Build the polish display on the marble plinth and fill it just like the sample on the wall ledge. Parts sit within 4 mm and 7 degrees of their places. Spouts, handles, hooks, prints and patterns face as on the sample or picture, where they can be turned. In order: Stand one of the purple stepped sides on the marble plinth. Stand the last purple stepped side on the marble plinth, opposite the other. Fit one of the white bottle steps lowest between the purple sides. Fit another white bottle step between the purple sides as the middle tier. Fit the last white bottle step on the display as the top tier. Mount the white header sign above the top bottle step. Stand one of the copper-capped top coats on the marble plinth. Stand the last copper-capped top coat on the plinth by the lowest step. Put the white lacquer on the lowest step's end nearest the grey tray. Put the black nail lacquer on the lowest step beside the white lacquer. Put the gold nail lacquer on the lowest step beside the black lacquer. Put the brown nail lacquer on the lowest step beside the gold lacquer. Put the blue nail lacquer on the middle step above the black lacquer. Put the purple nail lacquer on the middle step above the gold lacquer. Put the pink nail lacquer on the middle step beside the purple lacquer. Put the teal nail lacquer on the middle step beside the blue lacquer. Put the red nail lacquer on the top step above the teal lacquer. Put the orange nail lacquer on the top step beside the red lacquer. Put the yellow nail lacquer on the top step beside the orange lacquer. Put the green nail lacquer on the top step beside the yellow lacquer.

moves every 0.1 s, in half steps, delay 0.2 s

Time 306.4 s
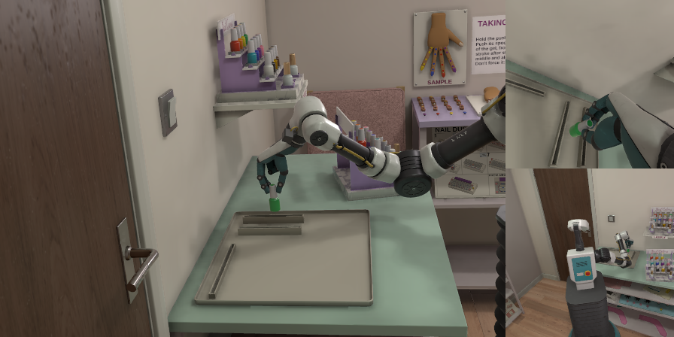C518 R504633636499600500411499545008t515535624i524561626m506555625r490543556l478542551e592630636

hold
hold
hold
B500501497
B501503487
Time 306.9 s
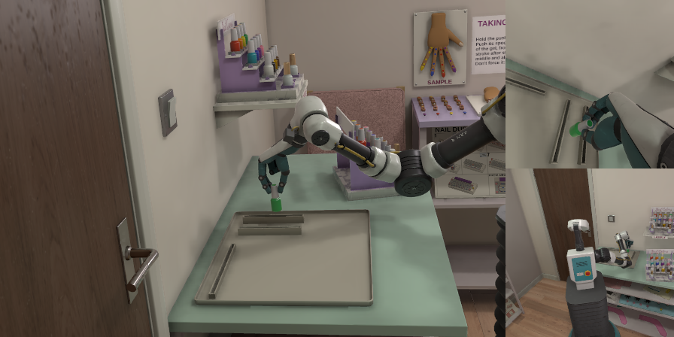C518 R504633636500600500411500545008t515535624i524561626m506555625r490543556l478542551e592630636

B502507470
B503512452
B504515439
Rm500498499 B504517433
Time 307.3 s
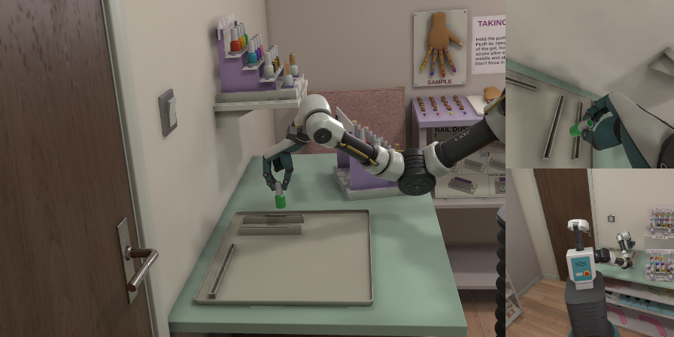C518 R511633647500600500415500552008t515535624i524561626m506555625r490543556l478542551e598630639

B504517431
B504516435
B504513444
B503510459
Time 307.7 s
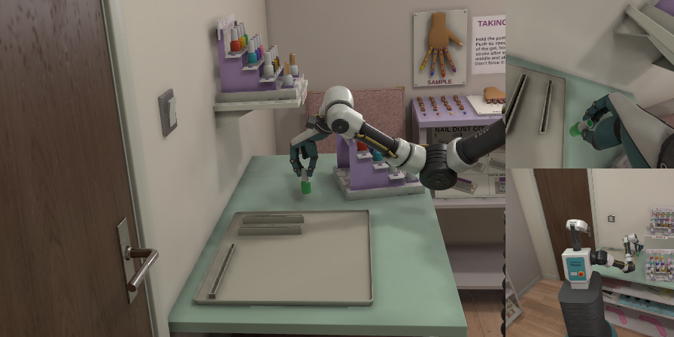C518 R531633669500600500426500567008t515535624i524561626m506556625r490543556l478542551e616630645

B502506477
hold
hold
hold
